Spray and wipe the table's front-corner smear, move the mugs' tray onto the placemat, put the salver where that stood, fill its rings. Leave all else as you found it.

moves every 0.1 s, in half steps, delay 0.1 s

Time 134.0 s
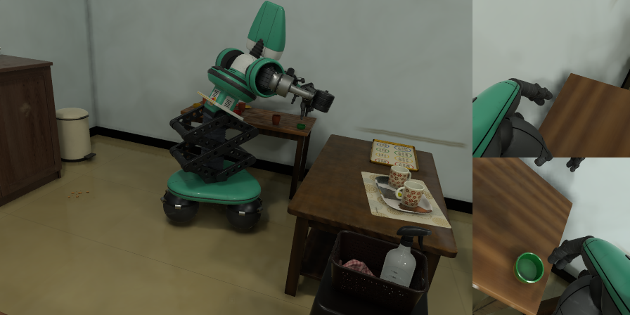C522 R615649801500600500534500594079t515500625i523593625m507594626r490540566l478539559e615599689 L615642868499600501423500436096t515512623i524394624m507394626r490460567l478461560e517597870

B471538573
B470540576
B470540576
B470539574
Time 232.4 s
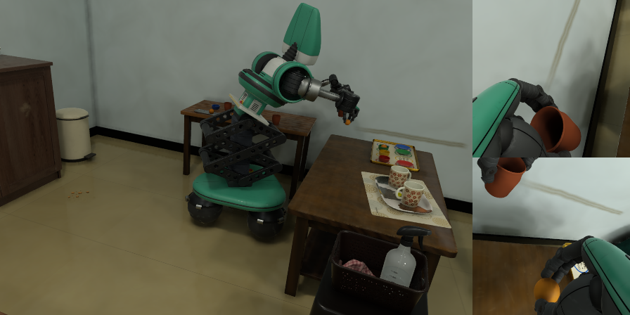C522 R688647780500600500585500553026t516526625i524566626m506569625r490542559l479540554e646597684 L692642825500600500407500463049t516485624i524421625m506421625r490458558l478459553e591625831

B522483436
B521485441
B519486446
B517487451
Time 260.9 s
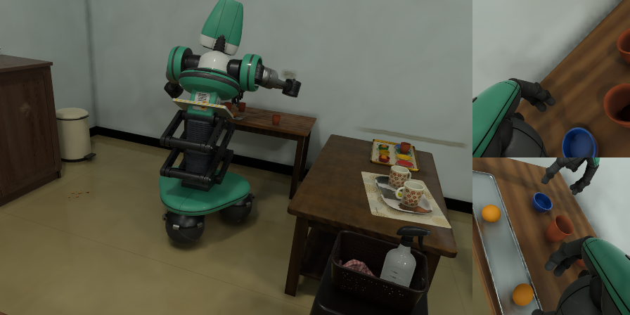C522 R512649845500600500468500595052t515513624i524580625m506581625r490540566l479539560e590602771 L480649898500600501449501414079t515500624i524406625m506406625r490460566l479461560e412626818

hold
hold
hold
R491532502500498500500t500502500i500498500m500498500 L493536496t500498500i500501500m500502500
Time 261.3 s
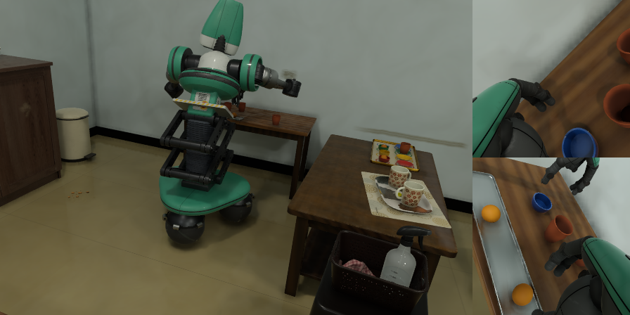C522 R512649845500600500468500595052t515513624i524580625m506581625r490540566l479539560e589602771 L480649898500600501449501414079t515500624i524406625m506406625r490460566l479461560e412626818

R485564505500496500500t500504500 L485570494498498500500t500496500
R486568505t500508499i500496499m500496499r500500497l501500498 L486578497t500492501i500504501m500504500r500500497l500500498
R495552503t500504500i500496500m500496500r500501500l501500500 L494560499500500500500t500496500i500504500m500504500r500500501l501500500
R500540500500500500500t500504500i500495500m500495500r500500501 L499544498t500496500i500504500m500505500r500500501
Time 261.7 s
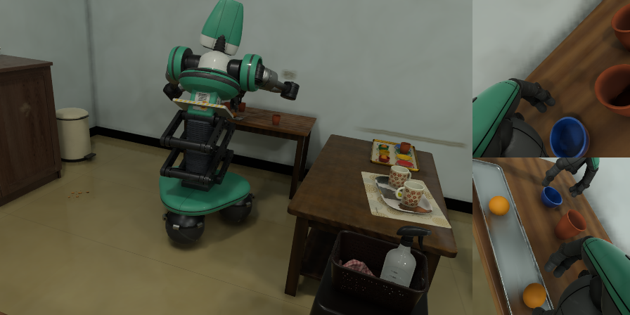C522 R510660846500600500466500594046t515517624i523578625m506578625r490540565l479539559e587606772 L478660897500600500450500413073t515496625i524408626m506408625r490460565l479461559e411629814

R500530498m500496500l500500501 L500534498m500504500l500500501
R500516498t500504500i500499500m500499500r500500499 L500518500t500501500i500499500m500501500
Rt500501500i500499500m500499500r499500500 Lt500496500i500502500m500502500r500500499l500500499
R500500500t500502500i500498500m500498500r500500499 Lt500499500i500501500m500501500r500500501l501500500
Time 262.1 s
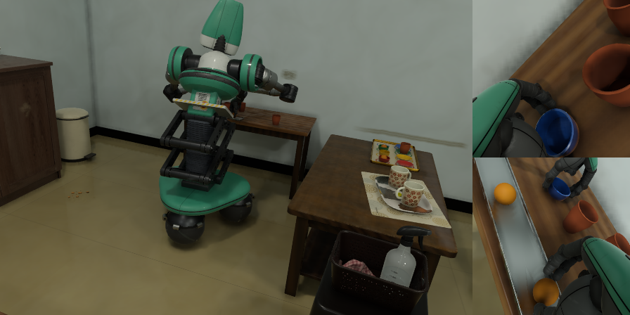C522 R510667846500600500466500594037t515521624i523573625m506574625r490540566l479539560e586609771 L478668897500600500450500413066t515493625i524411626m506413625r490460566l479461560e411631812

Rr500500501 Li499500500m500502500r499500500
Rt500507500i500493500m500493500 L500500498t500495500i500502500m500504500r500500498l500500498
Rt500511500i500489500m500489500 Lt500497500i500504500m500505500r500499500l499500500
Rt500503500i500499500m500499500r500500499 Lt500492500i500510500m500509500r500500501l500500501
Rt500506498i500500499m500499498r500500497l500500498 Lt500490500i500511500
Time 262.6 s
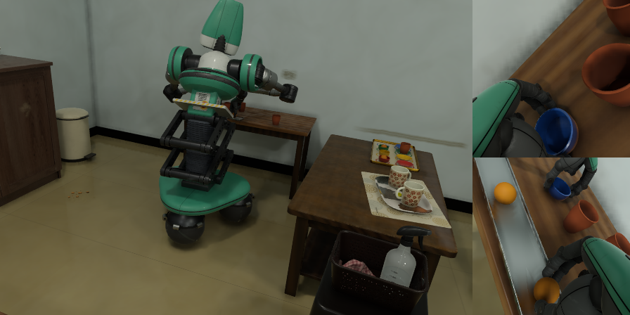C522 R510667846500600500466500594028t515525625i524567626m506569626r490540566l479539560e586609771 L478668897500600500450500413058t515489625i524414626m506417625r490460565l478461558e411631812

Rl501500497 Lt500502500i500511500m500500499
Rt500509498i500495499m500493498r500500497 Lt500498499i500498499m500502499r500500499l500500499
Rr500500497l501500497 Lt501493499i500499499m500503499r500500497l500500497
Rt500506499m500494499r500500497 Lt501490499i500498500l501500497
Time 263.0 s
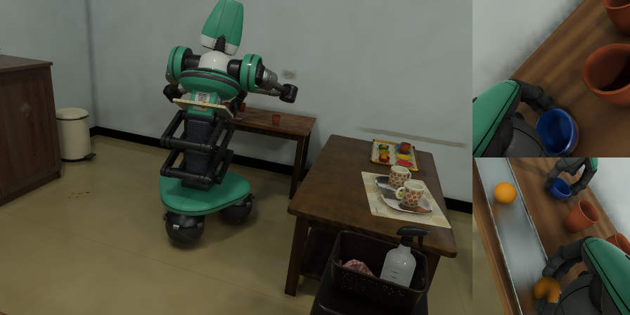C522 R510667846500600500466500594027t515527624i524568625m506570625r490540563l479539557e586609771 L478668897500600500450500413053t515490625i524422626m506421625r490460566l479461560e411631812

Ri499498500l500500498 Li500502500m500505499r500500497
Rm500496499r500501498l500501499 Li499504500m500506499r500500497l501499497
hold
Lr500500497
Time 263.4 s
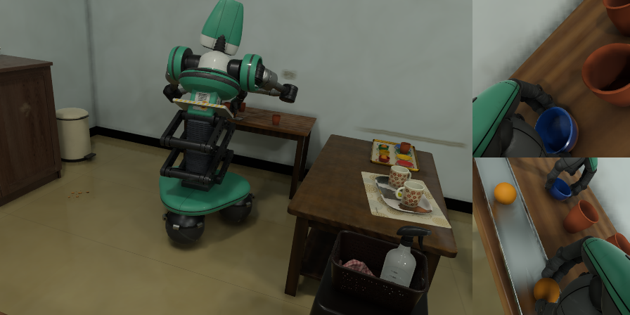C522 R510667846500600500466500594026t515526624i524567625m506568625r490540560l479539555e586609771 L478668897500600500450500413052t516486624i524419625m506420625r490460562l479461556e411631812

R500494500 L500492502500498500500i500503500r500499497l500500498
R500474500e505484505 L497456514500486500500
R499448504e506474512 L496414528500474500500
R500424518500504500500e501468521 L495394532500470500500t499493500r500499498l500499499
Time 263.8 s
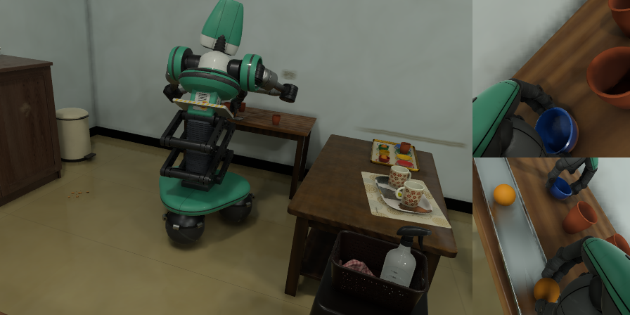C522 R510665846500600500466500594026t515526624i523567625m506569625r490541560l479540554e586608772 L477665898500600500454500411051t516487624i524420625m506421625r490459559l479460553e412630813

R500414537500508500500 L495402530500472500500
R497434565500508500500 L496440518500482500500
R498464590500508500500 L499480506
R496488604500508500500
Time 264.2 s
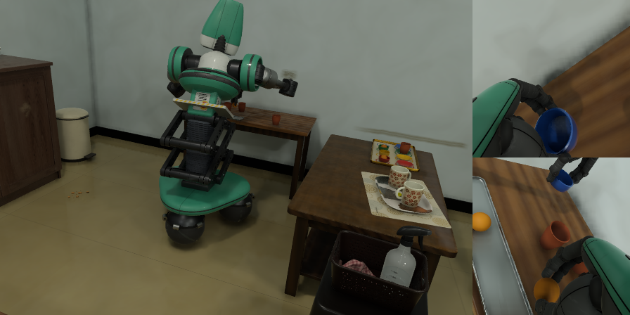C522 R510649854500600500470500595026t515526624i523567625m506569625r490541560l479540554e584602778 L476646904500600500471500404052t515487625i524420626m506421625r490458557l478459552e416624820

R496494604500508500500t501508499m500495499r500501499e445488553
R498498586i500497499l500501499 L500498500502500500500
R500498564502504499500t501509498i500496499
R500500535m500494498r499501499l500501498
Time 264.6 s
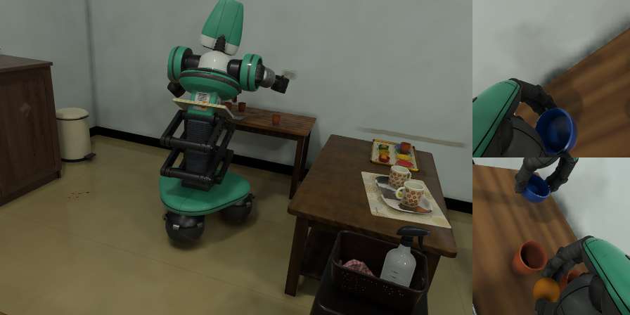C522 R509647876500600499475501597026t516527625i524567625m506569626r490541559l479540554e573600789 L476646905500600500472500404052t515487625i524420626m506421625r490458557l478459552e416624820

R501500513502502500500
Rt500507498i499497499m500495498
Rt500506499i499498500l500500501
Rm500496499r500500501
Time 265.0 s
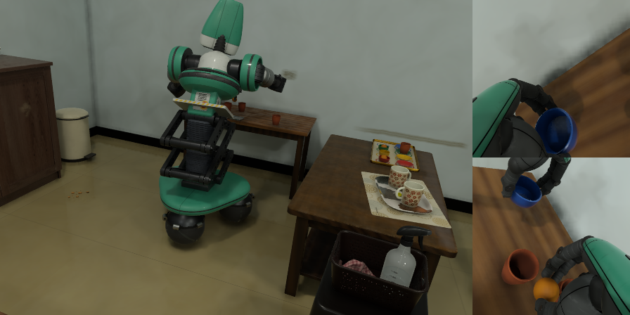C522 R509647880500600499476501597026t516527625i524566625m506568626r490542558l478541552e570600791 L476646904500600500472500404052t515487625i524420626m506421625r490458557l478459552e416624820

Rl501499501 B501499497
Rr500499501 B504498491
Lt501492499i500502500r500499500 B507497485
B510495478
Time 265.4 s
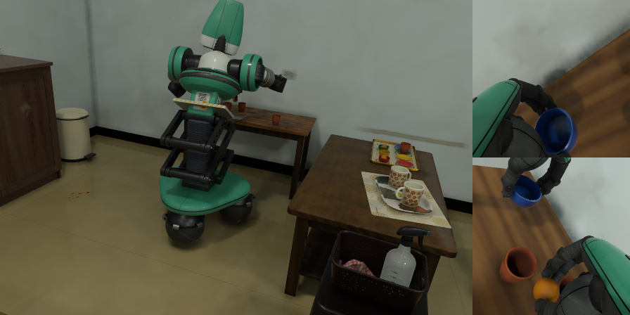C522 R512647880500600500478500597026t516526625i523567626m506568626r490542559l479541554e571600790 L479646905500600500471500404052t515487625i524420626m506421625r490458557l478459552e418624821

B513493472
L500498498 B515492466
B517491461
B520489456
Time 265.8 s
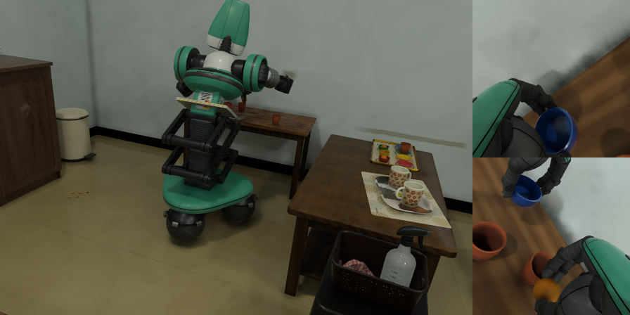C522 R530647880500600500486500599026t516526625i523567626m506568626r490541559l479540554e582600786 L499646908500600500463500407051t516487624i524420626m506421625r490458557l478459552e431624829

B522488451
B524487446
B526486441
B527485438
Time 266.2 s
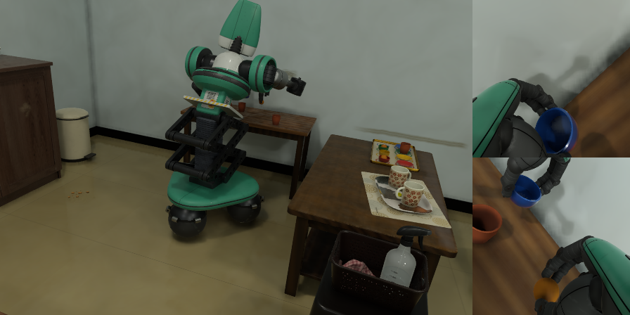C522 R562647877500600500500500600026t516526625i523567626m506568626r490541559l479540554e599600776 L535646908500600500450500414051t516487624i524420626m506421625r490458558l478459552e457624841

B528484435
B529483433
B531482430
B531482429
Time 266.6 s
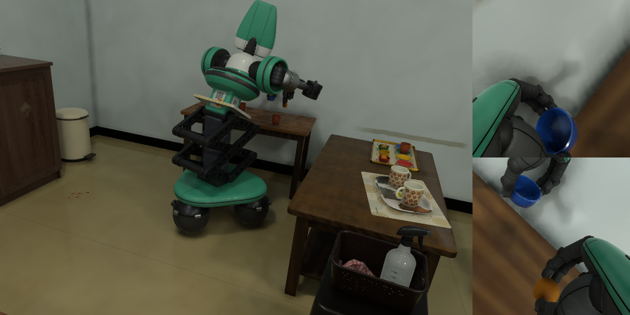C522 R597647867500600500517500598026t516526625i523567626m506568626r490541559l479540554e620600758 L577646902500600500436500424051t516487624i524420626m506421625r490458557l478459552e493624850

B532482428
B532482428
B532482427
B531482428
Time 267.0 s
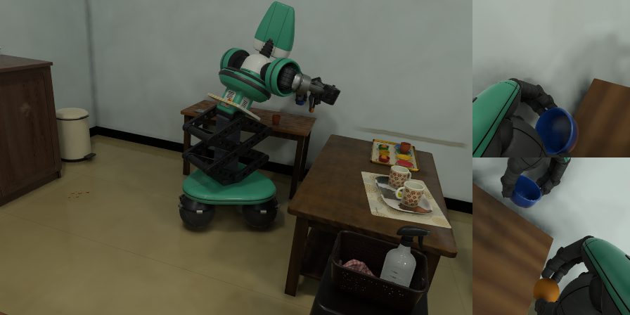C522 R645647842500600500541500591026t516526625i523567626m506569626r490541559l479540554e638600735 L634646882500600500419500442051t516487624i524420626m506421625r490458558l478459552e535624852

B530482430
Lt499492499 B530483432
B529484434
B528484437
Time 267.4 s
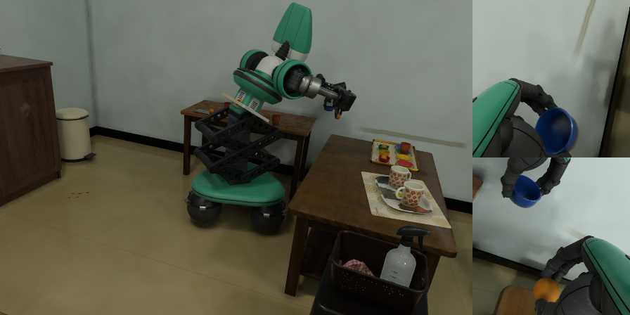C522 R681647812500600500560500580026t516526625i523567626m506569626r490541559l479540554e651600708 L678646853500600500408500460051t516487624i524420626m506421625r490458558l478459552e575624845

B526485440
R498496500 B524486444
B522488448
B521489454
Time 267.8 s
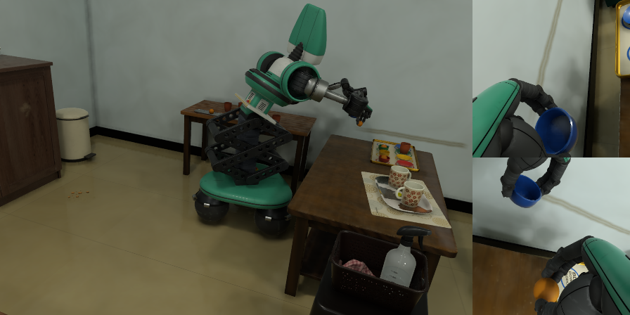C522 R705648780499600500573500568026t516526625i523567626m506568626r490541559l479540554e657600683 L710646820500600500402500478051t515487624i524420626m506421625r490458558l478459552e607624832

B519490459
B516491464
B513493469
B510495476
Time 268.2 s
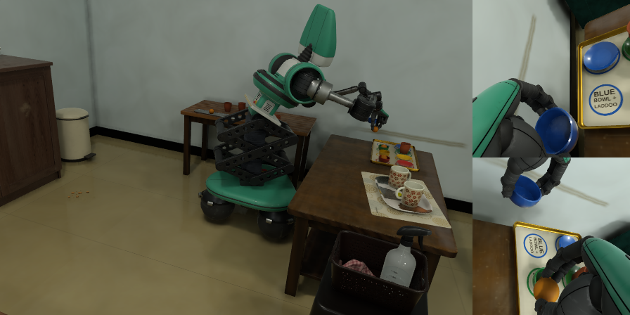C522 R719647755499600500582500558026t516526625i523567626m506569626r490541559l479540554e658600666 L729646795500600500400500491051t515487624i524420626m506421625r490458558l478459552e628624819

B508496482
B505497489
B503499495
hold
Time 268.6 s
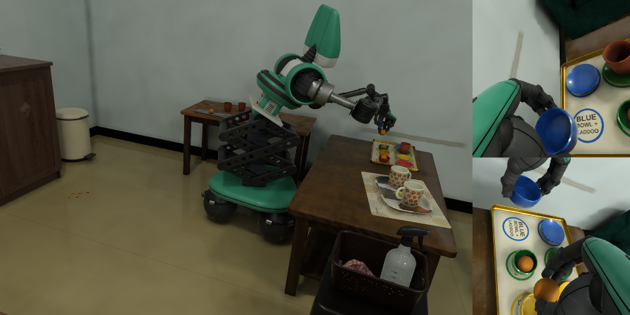C522 R724647743499600500585500553026t516526625i523567626m506568626r490541559l479540554e658600658 L736646782500600500400500497051t515487624i524420626m506421625r490458558l478459552e637624813

hold
hold
hold
hold
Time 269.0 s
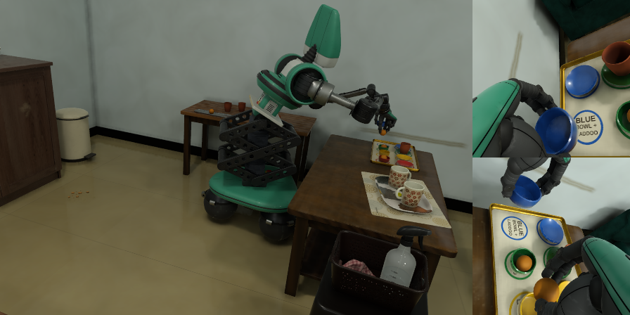C522 R724647743500600500585500553026t516526625i523567626m506568626r490541559l479540554e658600658 L736646782500600500400500497051t515487624i524420626m506421625r490458558l478459552e637624813

hold
L509518498
R500502498 L521540497500502500500
R507520489500502500500 L530562495500504500500
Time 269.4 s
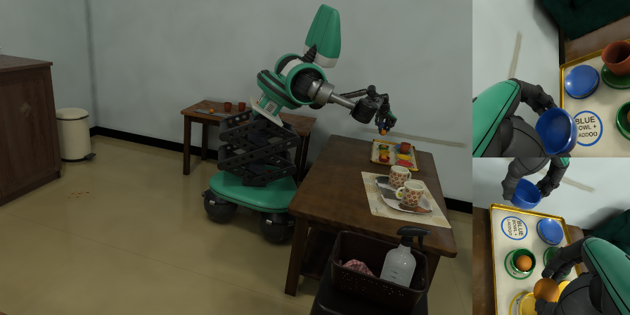C522 R724647743500600500585500553026t516526625i523567626m506569626r490541559l479540554e658600658 L738649782500600500400500497051t515487624i524420626m506421625r490458558l478459552e637624812

R515542479 L536574494500504500500
R519566470500504500500 L532584495
R522582468500506498500 L523582497500502498500
R513576480 L511568498
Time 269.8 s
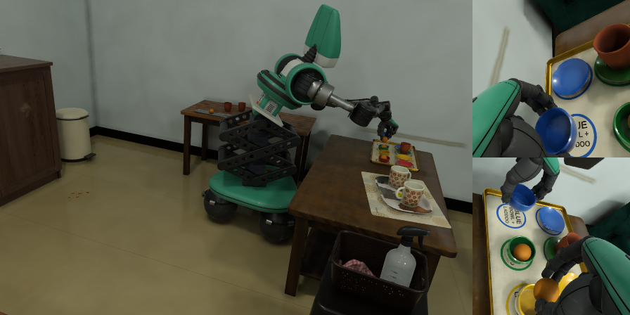C522 R727659738499600500586501551026t516526625i523567626m506569626r490541559l479540554e657603657 L745666781499600500400499499051t515487624i524420626m506421625r490458558l478459552e640625807

R503560495 L502548499
R500540500t500508498i500498499m499495498e498510508 L500530500
R500524500t500505499i500499500m500496499 L500520500t500494500i499502500m500504499
R500510500t500502500m500499500 L498510500t500498500i500501500m500501500
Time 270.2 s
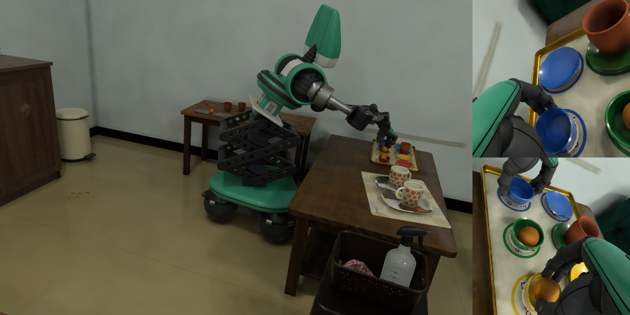C522 R728671737500600500587500550026t516526625i524567626m506568626r490541559l479540554e655609658 L746676781500600500400500500051t515487624i524420626m506421625r490458558l478459552e640626804

Rt500499500i500501500m501501500 L498502500t500501500i500499500m500499500
Rt500499500i500501500m500501500 Lt500501500i500498500
Rt500498500i500502500m500502500 Lt500502500i500498500m500498500
Rt500497500i500503500m500502500r500500502l500500502 Lt500502500i500497500m500498500
